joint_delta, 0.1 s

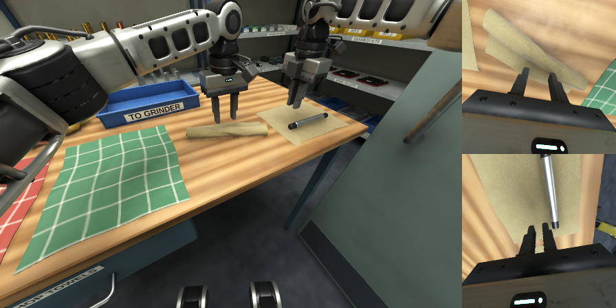R joints 116 27 -115 61 -64 91 -85, 558 -216 917, 0 0 -100, -91 -41 0, 15. L joints 100 2 -84 57 94 -101 -100, 521 -7 896, 1 0 -100, -41 91 0, 40. Torso joints 242. Base. Head -3 43. Camera 123 -4 1120, 73 -4 -68, -5 -100 0

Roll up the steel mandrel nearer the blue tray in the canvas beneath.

L498516506549503498538500 B500500500 E501500
